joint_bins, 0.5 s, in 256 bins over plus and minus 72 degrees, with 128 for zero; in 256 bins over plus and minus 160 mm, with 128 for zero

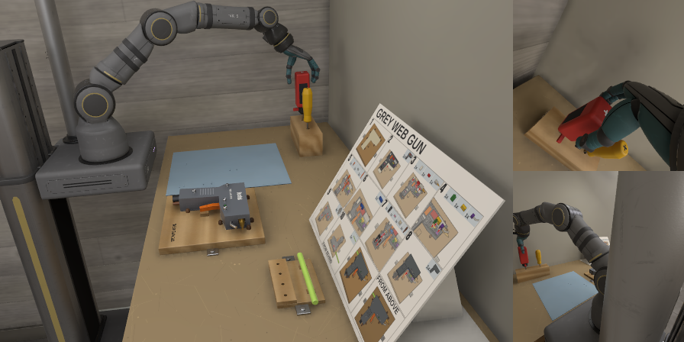R joints -15 42 3 57 -18 47 26, 658 155 200, 0 0 -100, 100 -3 0, 62, tips 13 2 105, 18 76 105, 4 76 105. Torso joints 579. Base. Camera 399 -1211 535, 7 90 -42, 99 -10 -6

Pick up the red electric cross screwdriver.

128 129 127 132 127 123 130 195 128 128 128 128 128 128 128 128 128 128 128 128 128
